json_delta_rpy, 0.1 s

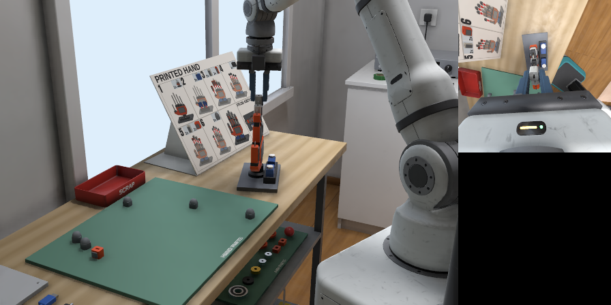R 642 -114 230, 0 0 -100, -74 -68 0, 20. Base. Camera -359 812 600, 72 -59 -36, -64 -77 0

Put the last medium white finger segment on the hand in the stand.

{"arm": {"position": {"x": 0.0, "y": 0.0, "z": -3.6}, "grip": 0.00}}
